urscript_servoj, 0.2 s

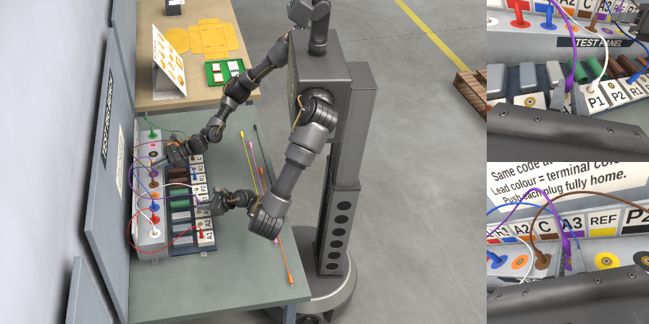R joints 46 9 -93 61 29 -27 -118, 697 -1 145, 89 35 -29, 36 -93 0, 12. L joints 32 35 -106 98 57 -38 -135, 491 171 83, 87 -23 -44, -26 -97 -1, 12. Torso joints 911. Base. Camera 290 1429 1494, 1 -73 -68, -100 0 -2
servoj([0.8031, 0.1635, -1.6153, 1.0660, 0.5079, -0.4724, -2.0573]) # right
rq_move(227) # right
servoj([0.5586, 0.6143, -1.8416, 1.7055, 0.9960, -0.6591, -2.3574]) # left
rq_move(227) # left
set_torso([0.911])
set_base([0.000, 0.000, 0.0000])

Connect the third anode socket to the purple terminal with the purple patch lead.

servoj([0.7883, 0.1439, -1.6279, 1.0058, 0.5325, -0.4224, -2.0536]) # right
rq_move(255) # right
servoj([0.5543, 0.6100, -1.8406, 1.6811, 0.9857, -0.6459, -2.3389]) # left
rq_move(255) # left
set_base([0.000, 0.000, 0.0004])
